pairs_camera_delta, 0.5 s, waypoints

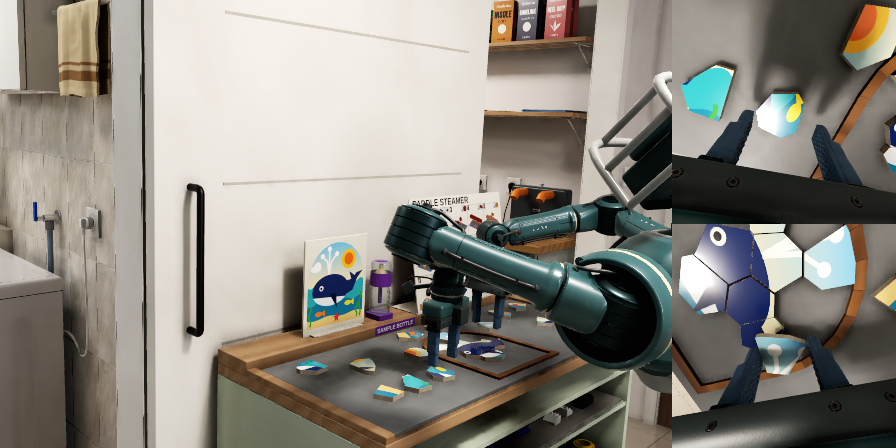R 361 231 1603, -3 99 15, -66 -14 74, 50. L 220 271 1377, -4 99 16, 64 -9 76, 65. Base. Camera 520, 4 -99 -15

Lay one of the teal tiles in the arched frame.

R: position x=-112 y=+9 z=-26 rotation rx=-0.7 ry=+28.3 rz=+4.9 grip=-3 | L: position x=-5 y=+5 z=-4 rotation rx=-0.3 ry=-0.3 rz=+0.1 | base forward=+0 left=+0 turn_left=+0.0
